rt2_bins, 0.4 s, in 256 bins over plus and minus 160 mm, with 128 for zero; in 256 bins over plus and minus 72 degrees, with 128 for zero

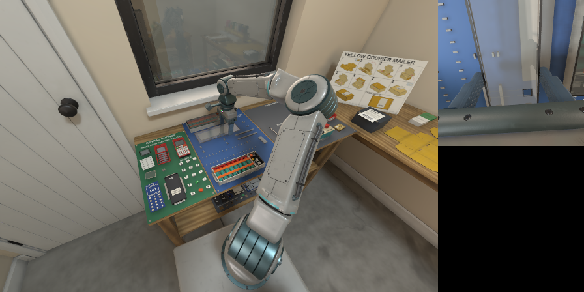R 576 -146 57, 1 -1 -100, 100 9 1, 81. Base. Camera -1 121 586, 64 -25 -72, -37 -93 0

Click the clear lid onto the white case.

0 62 123 135 128 128 128 92 128 128 128
